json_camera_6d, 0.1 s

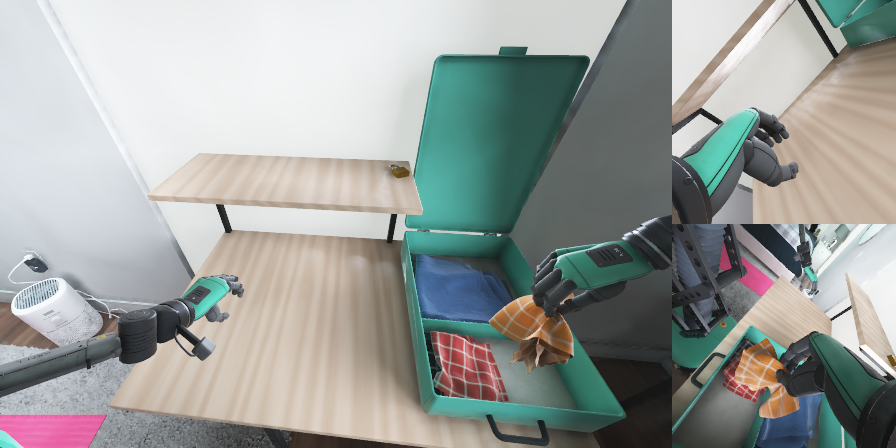R 381 146 437, 0 78 62, -99 -6 8, 0, tips 17 46 121, 21 61 125, 4 61 125, -13 55 122, -28 57 109. L -254 194 622, 6 50 86, -35 82 -45, 40, tips 15 -19 124, 21 -74 125, 4 -75 125, -13 -74 122, -28 -77 109. Base. Head 6 37. Camera 676, 0 -78 -63
{"right": {"position": [0.381, 0.146, 0.437], "rotation": [-0.105, 0.620, -0.777, -0.994, -0.063, 0.084], "gripper": 0.000, "thumb": [0.017, 0.046, 0.121], "index": [0.021, 0.061, 0.125], "middle": [0.004, 0.061, 0.125], "ring": [-0.013, 0.055, 0.122], "little": [-0.028, 0.057, 0.109]}, "left": {"position": [-0.254, 0.194, 0.622], "rotation": [0.933, 0.277, -0.229, -0.354, 0.822, -0.447], "gripper": 0.040, "thumb": [0.015, -0.019, 0.124], "index": [0.021, -0.074, 0.125], "middle": [0.004, -0.075, 0.125], "ring": [-0.013, -0.074, 0.122], "little": [-0.028, -0.077, 0.109]}, "base": [0.000, 0.000, 0.000], "head": [0.107, 0.653]}

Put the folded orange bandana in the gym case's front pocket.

{"right": {"position": [0.407, 0.161, 0.445], "rotation": [-0.105, 0.615, -0.782, -0.994, -0.049, 0.095], "gripper": 0.000, "thumb": [0.019, 0.065, 0.112], "index": [0.020, 0.045, 0.119], "middle": [0.004, 0.054, 0.122], "ring": [-0.013, 0.055, 0.122], "little": [-0.028, 0.057, 0.109]}, "left": {"position": [-0.254, 0.194, 0.622], "rotation": [0.933, 0.277, -0.229, -0.354, 0.822, -0.447], "gripper": 0.041, "thumb": [0.015, -0.018, 0.124], "index": [0.021, -0.074, 0.125], "middle": [0.004, -0.075, 0.125], "ring": [-0.013, -0.074, 0.122], "little": [-0.028, -0.077, 0.109]}, "base": [0.000, 0.000, 0.000], "head": [0.108, 0.655]}
